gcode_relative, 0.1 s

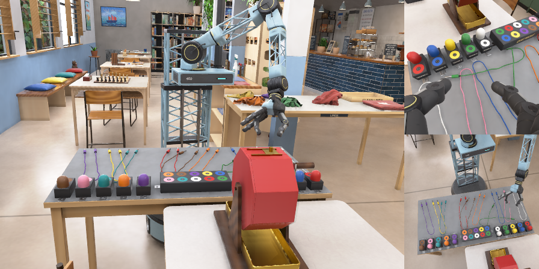R 707 200 181, 58 -41 -70, -61 -79 -4, 74, tips 0 -50 176, 30 125 157, 0 47 178, -30 124 157. Base. Camera 1984 -549 614, -91 29 -31, 30 95 4

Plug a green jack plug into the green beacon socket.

G91 G1 X2.8 Y0.1 Z-4.1 A1.1 B-0.7 C-4.0 S73.7
